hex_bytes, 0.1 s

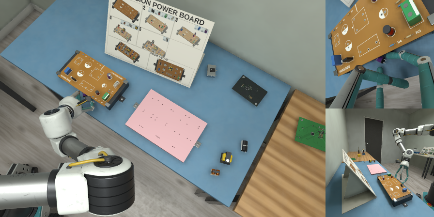R -307 963 408, 1 77 64, -2 64 -77, 53, tips 0 54 154, 20 11 199, -19 11 199. Base. Camera 983, 3 94 34, 100 -3 0

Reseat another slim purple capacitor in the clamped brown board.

800800800800800800B2B800800800800800800800800800800800800
